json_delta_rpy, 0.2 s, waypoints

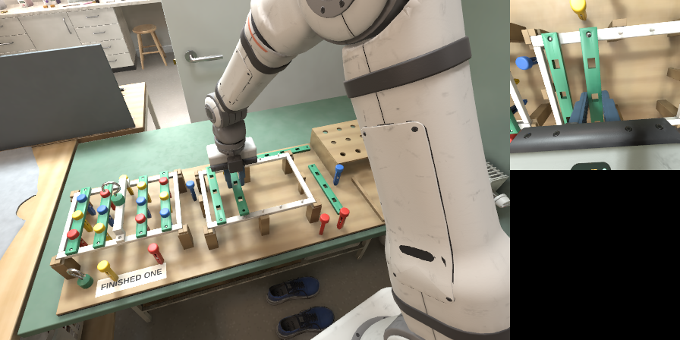R 549 50 122, 0 0 -100, -25 -97 0, 22. Base. Camera 104 221 632, 63 -33 -70, -49 -87 -3

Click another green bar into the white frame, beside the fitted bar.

{"arm": {"position": {"x": 1.1, "y": -0.5, "z": -4.2}, "rotation": {"roll": -0.1, "pitch": 0.7, "yaw": 0.0}, "grip": 0.11}, "base": {"forward": 0.2, "left": 0.0, "turn_left": 0.0}}
